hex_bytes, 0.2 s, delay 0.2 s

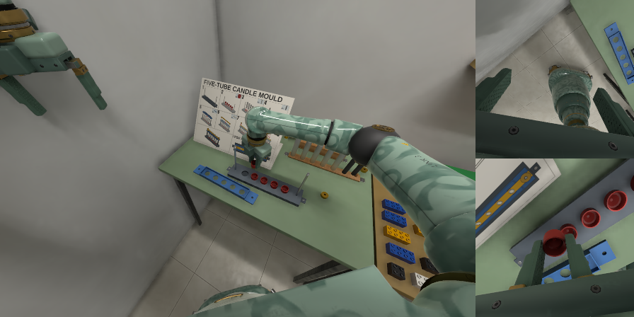R 68 489 421, 3 100 3, 61 1 -79, 28. L -362 176 313, -1 100 0, 98 1 21, 110. Base. Camera 1378, 0 74 67, 100 0 0

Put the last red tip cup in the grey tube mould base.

7A57D58337F87B69BDC69800800800800800800000800800800
